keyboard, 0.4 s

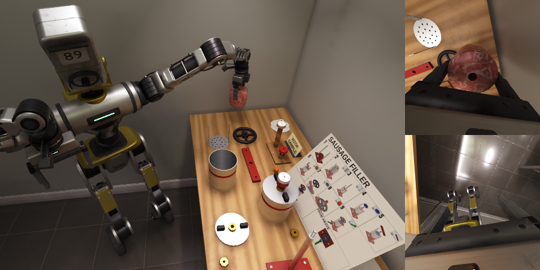R -390 528 422, 0 100 0, -80 0 -60, 110. L 186 683 1084, 0 100 1, 45 -1 89, 98. Base. Camera 891, -1 67 74, 100 1 0

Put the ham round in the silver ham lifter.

L> a77 r26 s38 q15 x3
